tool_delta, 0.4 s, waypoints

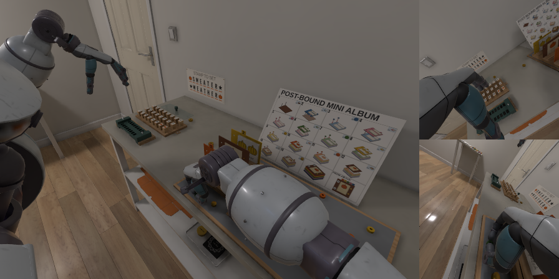R -60 555 490, -1 100 3, -47 -3 88, 3, tips 24 40 133, 27 71 135, 9 55 91. L -423 270 823, 0 100 0, -76 0 -65, 119, tips 21 14 152, 30 -130 154, 6 -130 154. Base. Camera 1353, -2 55 83, 100 3 0

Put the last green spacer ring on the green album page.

R499499494500500500497t501509497i501492497m500499494 L500500500 B500500500
